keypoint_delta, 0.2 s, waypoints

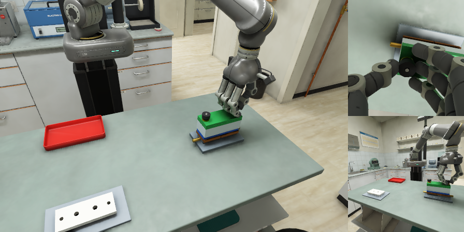R 216 413 613, 0 100 0, -86 0 -51, 22, tips 0 -22 175, 30 17 177, 0 23 178, -30 16 177. Base. Camera 545, 1 60 80, 100 -2 0

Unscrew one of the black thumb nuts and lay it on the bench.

R499500501477500500521500497t500505498i500501500m500494498r500501500 B500500500
